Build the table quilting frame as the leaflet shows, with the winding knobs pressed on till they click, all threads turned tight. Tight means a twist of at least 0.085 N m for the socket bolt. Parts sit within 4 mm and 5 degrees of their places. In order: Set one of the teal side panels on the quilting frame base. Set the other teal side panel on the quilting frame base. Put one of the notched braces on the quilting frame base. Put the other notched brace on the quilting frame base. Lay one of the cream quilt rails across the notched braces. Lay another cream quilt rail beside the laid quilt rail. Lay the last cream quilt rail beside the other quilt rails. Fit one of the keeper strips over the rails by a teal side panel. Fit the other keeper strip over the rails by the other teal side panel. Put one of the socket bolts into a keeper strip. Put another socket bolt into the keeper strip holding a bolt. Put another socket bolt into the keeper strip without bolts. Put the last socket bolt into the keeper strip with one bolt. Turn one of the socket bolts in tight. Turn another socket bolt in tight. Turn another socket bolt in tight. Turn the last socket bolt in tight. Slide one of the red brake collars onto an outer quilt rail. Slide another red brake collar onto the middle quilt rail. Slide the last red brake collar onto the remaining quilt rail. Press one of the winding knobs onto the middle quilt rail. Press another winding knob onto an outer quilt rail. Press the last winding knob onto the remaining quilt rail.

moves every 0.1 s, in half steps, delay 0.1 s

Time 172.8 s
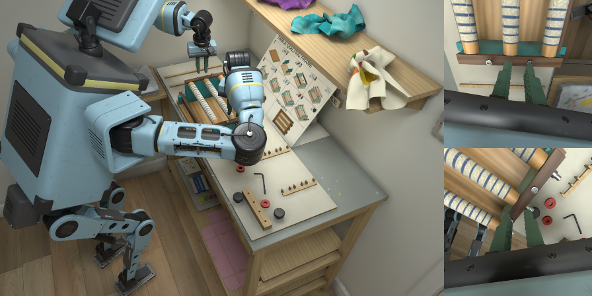C545 R514707494500600499599500486020e519671420 L482707563499600500406499465020e406655578

R511500505500404500500 L504500501502452500500
R511500505502402500500 L505500503502442500500
R509502504500402500500 L507502504500422500500
R511500505500404500500 L509500504500408498500
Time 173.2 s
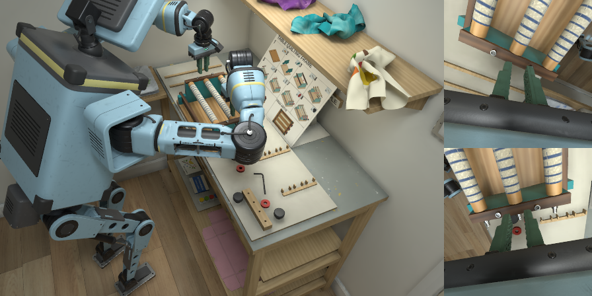C545 R517707495499600500583501556020e519671421 L483707563499600500430499429020e407654576

R511500505500404500500 L510500502500402498500
R511500505500402500500 L510500502500400500500e506490491
R509500504500402500500 L509500504500400500500e509490490
R509502504500402500500 L509500504500400500500e506494491
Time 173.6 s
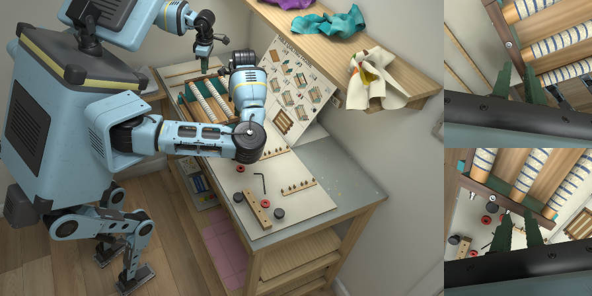C545 R519706496499600499523501597020e520671422 L485707564500600500497500400020e409653575

R511502505500402500500e501496504 L509500504500400500500e510494492
R511500507502402500500e500492500 L510498502500400500500
R509500506502402500500 L510500502500400500500
R509502504500404500500 L509502504500398500500
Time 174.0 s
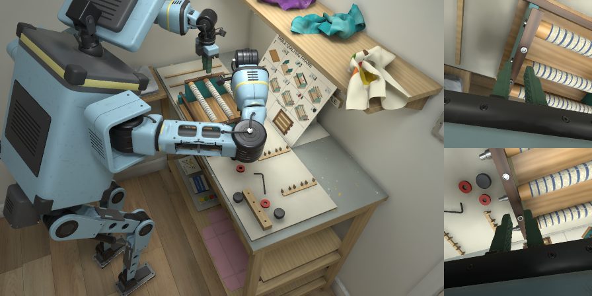C545 R521707497499600500452500587020e520670423 L487707565500600500567500426020e411652572

R509502504500408500500 L509502504502400500500
R509500504500420500500 L509500504502400500500
R507500504500440498500 L509502504500400500500
R503500503500462498500 L509502504500400500500
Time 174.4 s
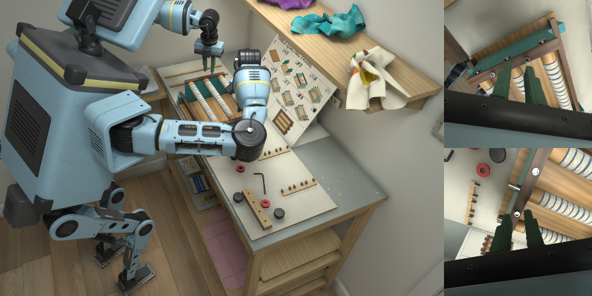C545 R523707498499600499409499541020e520671424 L489707566499600500600501493020e413651570

L510502502500400500500
L509500504500400500500
L509500504500402500500
R500500500500500500500 L509500504500416500500
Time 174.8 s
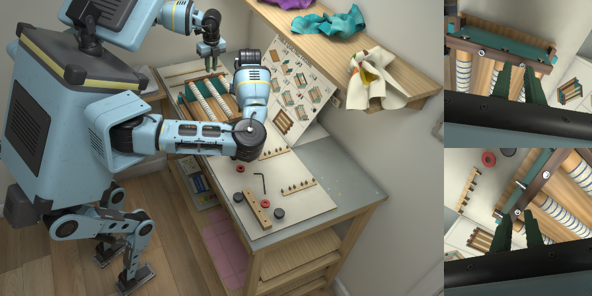C545 R523707499499600500405500530020e520671424 L491708567499600500577501563020e415651567

L507502504500436500500
L503502503500460500500
hold
hold
